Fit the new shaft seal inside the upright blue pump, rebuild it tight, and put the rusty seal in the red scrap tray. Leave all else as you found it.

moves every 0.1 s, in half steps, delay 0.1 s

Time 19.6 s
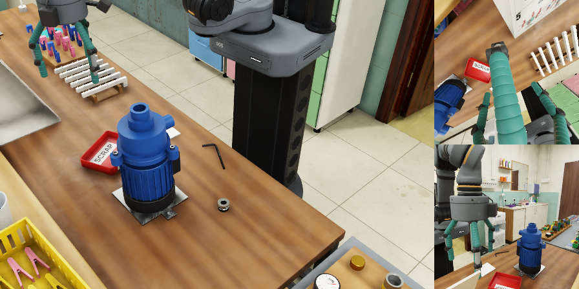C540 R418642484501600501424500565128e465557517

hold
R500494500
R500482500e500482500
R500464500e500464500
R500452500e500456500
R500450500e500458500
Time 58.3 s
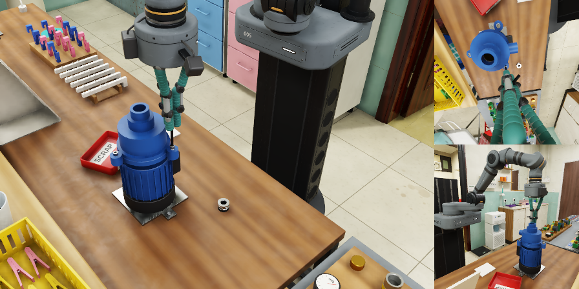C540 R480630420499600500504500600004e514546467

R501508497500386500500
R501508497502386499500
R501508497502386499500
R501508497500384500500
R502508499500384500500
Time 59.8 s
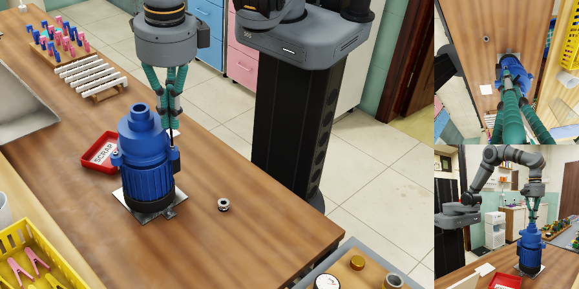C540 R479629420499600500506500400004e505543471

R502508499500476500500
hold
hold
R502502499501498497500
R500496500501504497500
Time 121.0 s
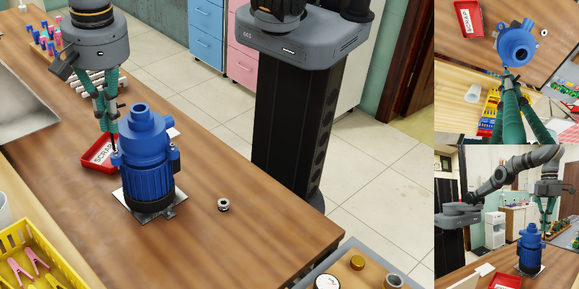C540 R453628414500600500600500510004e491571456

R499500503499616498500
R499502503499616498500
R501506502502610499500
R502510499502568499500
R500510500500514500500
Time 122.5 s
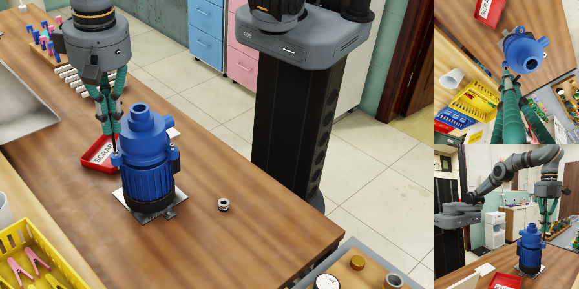C540 R453629414499600501550500587004e492564458

R499506498499380498500e496486509
R502506499499382498500
R502506499501380502500
R501506497503380501500
R502506499502382499500
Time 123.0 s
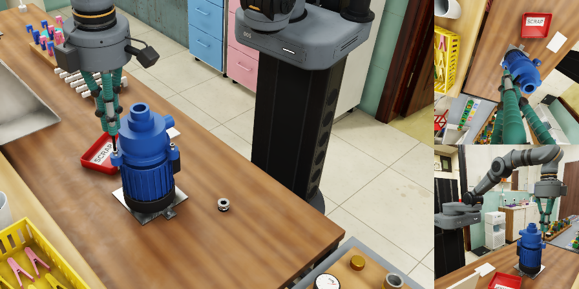C540 R453629415499600501444499583004e491560460

R502506499501382497500
R502506499501380497500
R502506499502380499500
R502506499500378500500
R502506499500380500500
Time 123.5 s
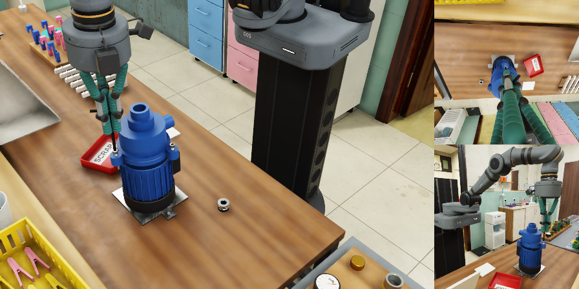C540 R453629415499600500401499486004e488558463

R502506499502380499500
R500506500502380499500
R500506500502380499500
R500506500502382499500
R500506500503382501500
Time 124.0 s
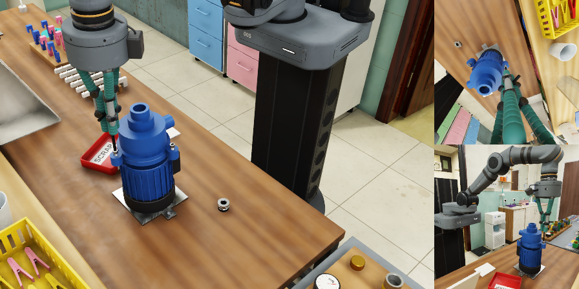C540 R453629415500600500470500405004e485558464

R500506500501388502500
R500506500500430500500
hold
R500506500502494499500
hold
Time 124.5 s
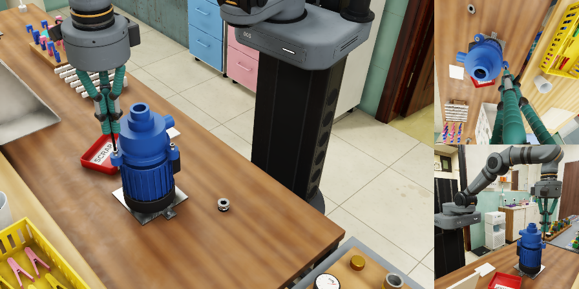C540 R453629415500600500522500402004e484558465

hold
R500500500500496500500
R502494499
R502492499500496500500
R501494502500506500500
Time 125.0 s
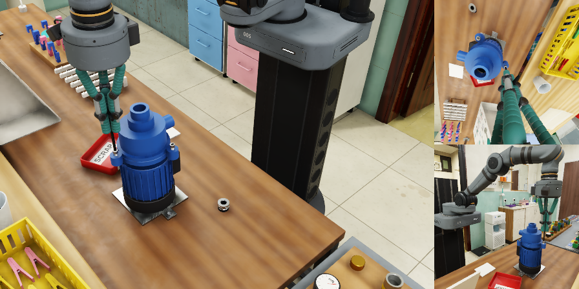C540 R453628415500600500524500403004e484558465

R501498502500548500500
R500502500499592498500
R502502499499610498500e511498491
R500500500500612500500
R502498499500614500500
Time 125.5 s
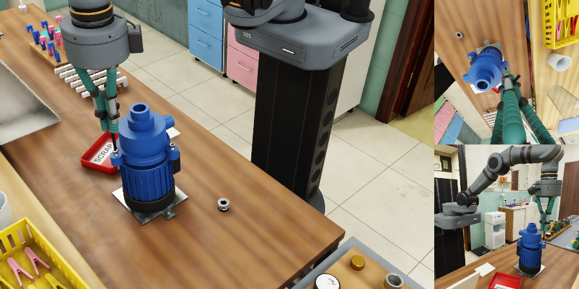C540 R453628415500600500447500415004e486558464

R500500500500612500500
R500502500500614500500
R502504499499606498500
R502508499499564498500
R498510501500514500500
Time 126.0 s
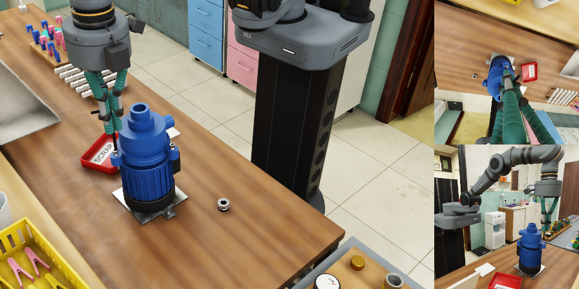C540 R454629414500600500400500491004e488558462

R498508501501456502500
R498508501501410502500
R498508501503390501500
R498508501502384499500
R497508499502384499500
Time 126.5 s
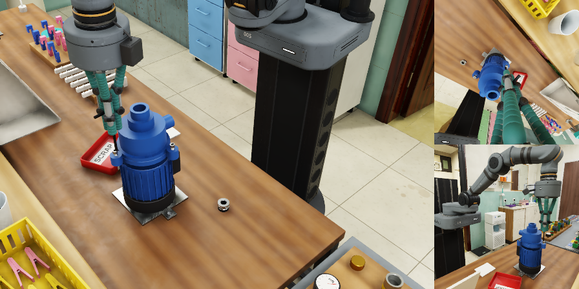C540 R454629415500600500434500425004e487558464

R497508499501384502500
R497508499501384502500
R498508497500392500500
R498508497500432500500
R498508497500476500500
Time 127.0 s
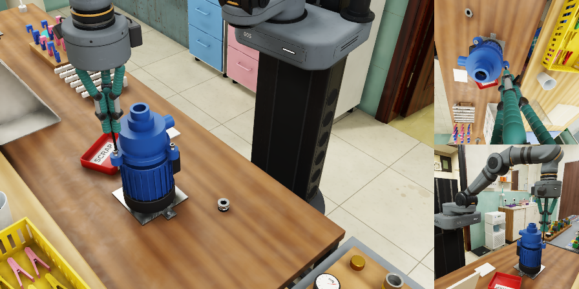C540 R453629415500600500520500402004e485558465

hold
hold
R501496497
R501486497500504500500
R499484498500536500500
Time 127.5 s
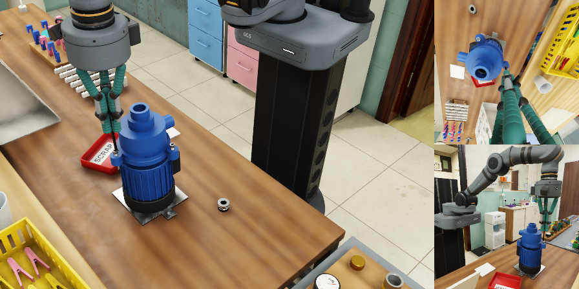C540 R453627415500600500520500402004e485559464

R500492500500572500500
R500498500500594500500
R500500500499606498500
R500500500499610498500
R500500500500612500500e513500490
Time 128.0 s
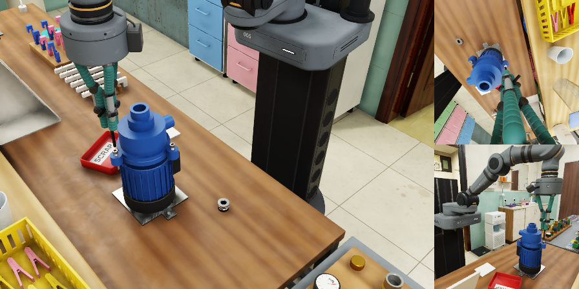C540 R453626415500600500437500423004e486559463

R500500500500612500500
R502500499500612500500
R500500500500610500500
R498500501500612500500
R500500500499614498500
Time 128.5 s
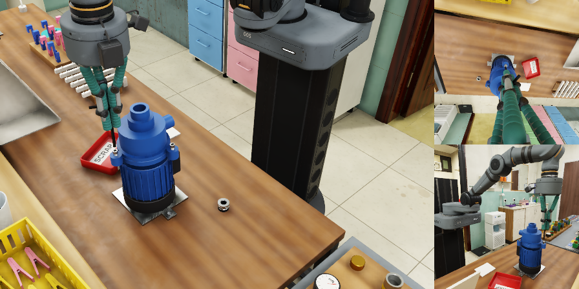C540 R453626415500600500402500518004e488559461

R502500499499612498500
R500500500500612500500e510516489
R500500500500612500500
R500500500500612500500
R499500498500612500500
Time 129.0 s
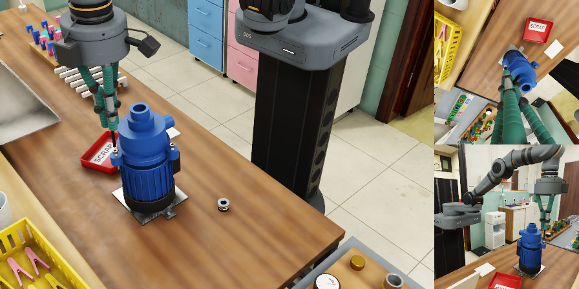C540 R453626414500600500469500595004e490563459

R499500498500612500500
R500500500500612500500e506524490
R500500500500612500500
R500500500500612500500
R500500500500610500500
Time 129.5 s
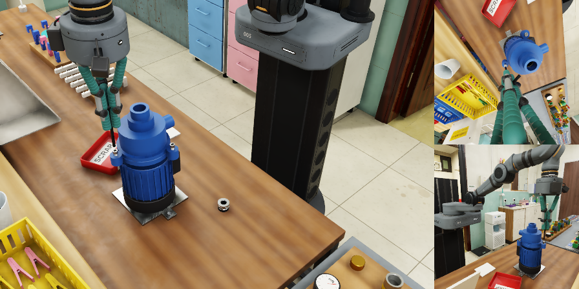C540 R453626414500600500569500572004e491569456

R501502502500612500500
R501500502500612500500e497528490
R500500500499612498500
R500502500499612498500e495512496
R499502503501612497500e496500500
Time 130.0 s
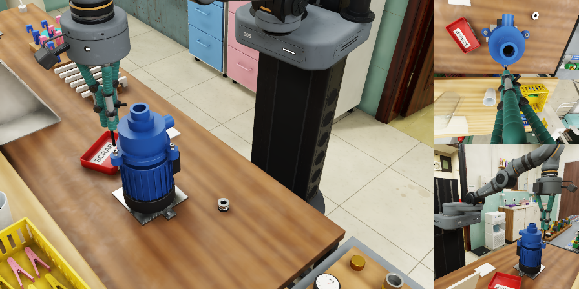C540 R453626414500600500596500473004e490575455

R501500502500606500500e503494501
R500502500500596500500
R502502499500572500500
R498500501500548500500
R499500503500528500500
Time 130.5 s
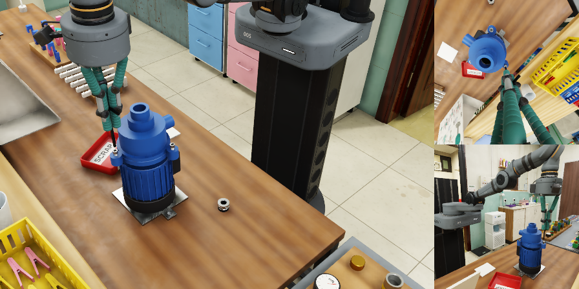C540 R453626415500600500549500413004e490576454

R500500500499516498500
R502500499
R500500500500502500500
Re504492502
hold
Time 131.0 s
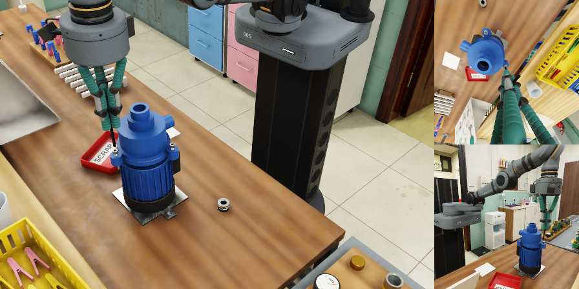C540 R453626415500600500542500409004e490576455

hold
R501508497500498500500
R502514496
R501516497500498500500
R499512498500492500500
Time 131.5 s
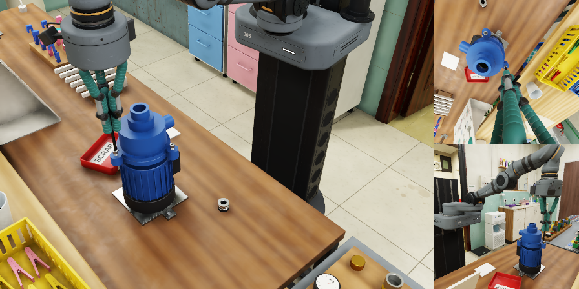C540 R453629414500600500544500410004e490577454

R498508501501458502500
R497508499501420502500
R499508498501402502500
R499508498501400502500
R498508497500400500500
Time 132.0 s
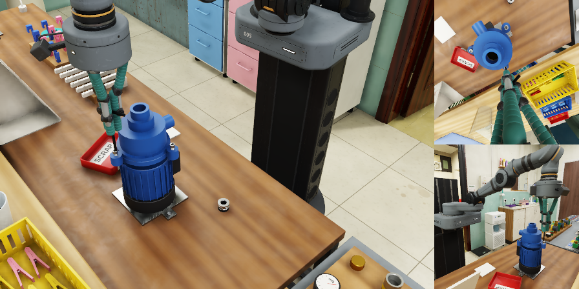C540 R454629414499600500591500459004e492572456

R498508497502400499500
R498508497500398500500
R498508497500398500500e504488507
R500508496501400502500e504490502
R500508496501406502500e504488502
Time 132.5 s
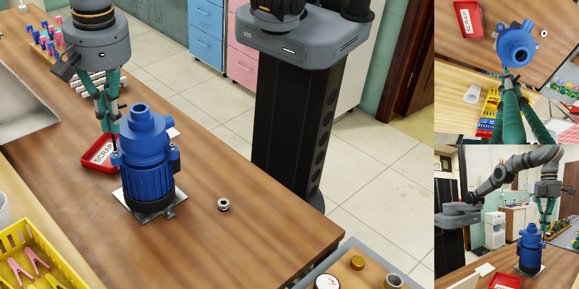C540 R453629415499600501587500550004e492567457

R500508496499442498500e498492504
R500508496499480498500
hold
hold
R501496497
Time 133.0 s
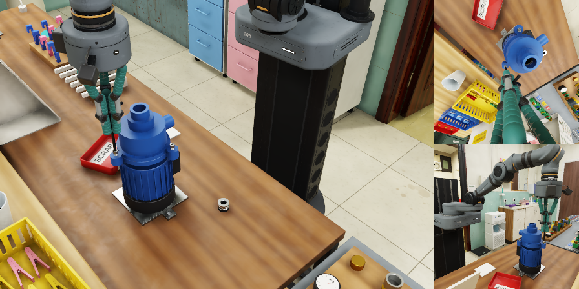C540 R453629414499600500571500570004e492566457

R498484501499504498500
R489482516500524500500
R479490536500546500500
R477496544499558498500
R480498544500560500500
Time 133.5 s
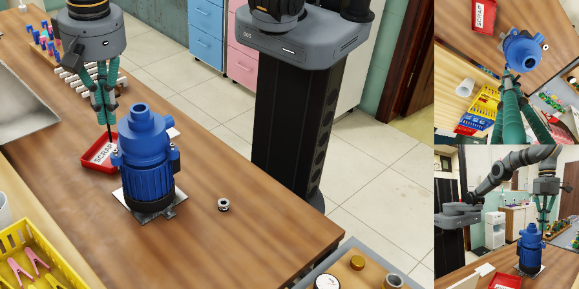C540 R450626420500600499589500546004e491564461

R490500546502562499500
R503500547502564499500
R510498548501562502500e532498523
R516500546501560502500
R526502540502562499500
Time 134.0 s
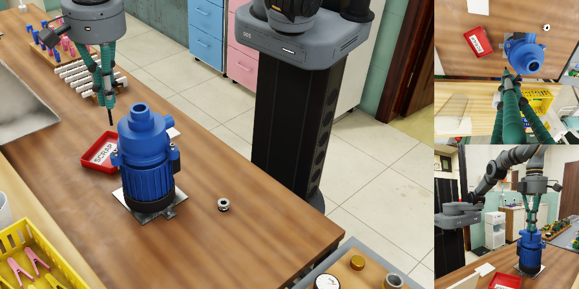C540 R450626433499600499599501488004e497563468

R534504533503564498500
R540506528502564499500
R541508522502566499500
R533506516502578499500
R520504509501588497500
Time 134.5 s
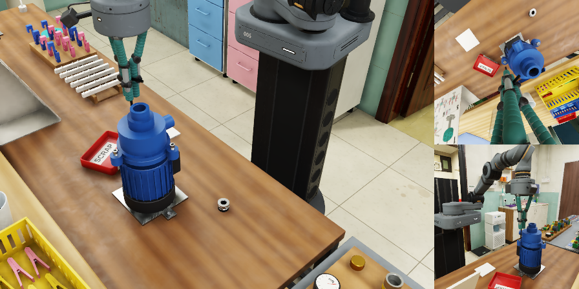C540 R460627440499600499571500429004e508563473

R509504504501572497500
R503502501502548499500
R500500500500528500500
R500500500500516500500e500508500
R500500500
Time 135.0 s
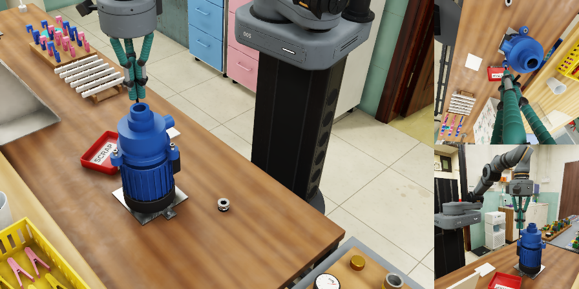C540 R461628441500600500534500406004e509565474

R500500500500502500500
R500500500
hold
hold
R501508497500498500500
R501514495500496500500
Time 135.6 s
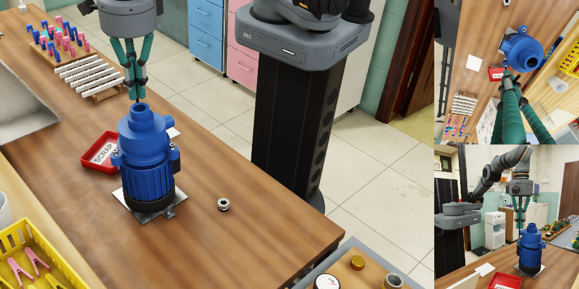C540 R461628441500600500533500406004e509565473

R501514497
R502512499500492500500
R500506500500452500500
R500506500500408500500
R499506498502388499500
